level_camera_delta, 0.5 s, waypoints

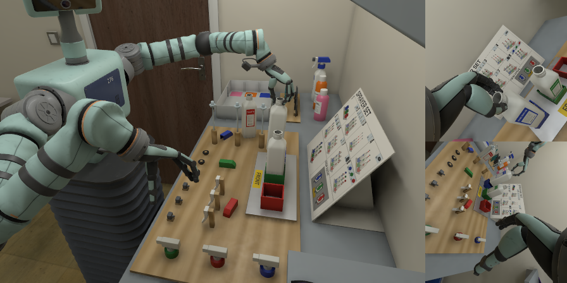R -99 377 440, 22 94 -26, 76 1 65, 81, tips 13 -10 103, 20 89 104, 6 90 105. L 201 376 857, -1 100 0, -91 -1 42, 19, tips 13 -24 104, 21 -55 106, 5 -56 105. Base. Camera 647, -3 52 85, 100 5 0

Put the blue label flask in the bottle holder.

R499500500t500500500i500500500 L504500501500500499485t502480493i498511497m500509497 B500500500
